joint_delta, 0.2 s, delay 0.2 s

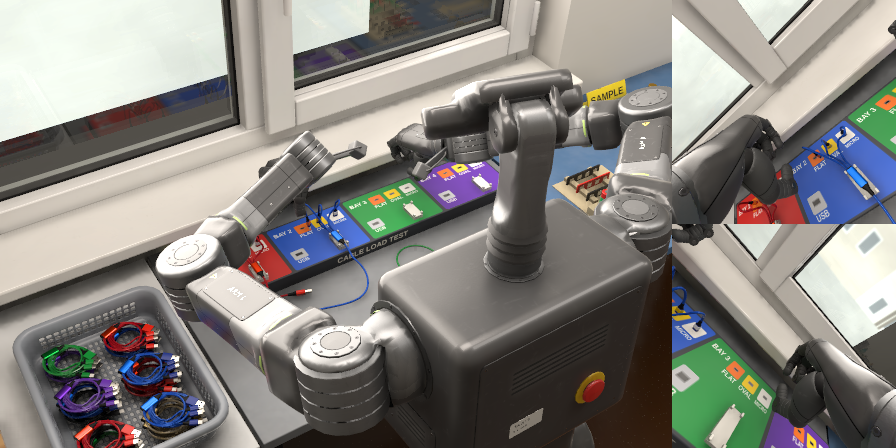R joints 89 56 -107 97 25 -36 70, 613 -286 88, 32 -5 -95, 93 19 31, 5, tips 18 32 107, 18 62 108, 6 43 74, -10 40 66, -21 39 59. L joints 79 11 -81 76 38 -71 62, 613 -28 109, 6 0 -100, -99 12 -6, 15, tips 17 -26 106, 17 -68 108, 6 -43 74, -10 -40 66, -21 -39 59. Torso joints 243. Base. Camera -482 551 1160, 64 -39 -67, -52 -85 0

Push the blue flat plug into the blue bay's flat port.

R500501500500500500500499t500500500i500500500m500500500r500500499l500500500 L407549569579411495770500t500500500i500500500m501500500r500501499l500499500 B500500500
